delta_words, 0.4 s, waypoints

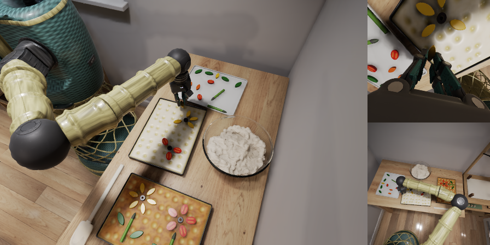R -40 727 617, -1 100 9, -97 1 -23, 16. Camera 802, -3 83 56, 100 4 0

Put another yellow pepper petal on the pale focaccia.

R left 13 down 5 near 37 ccw 23 close 2
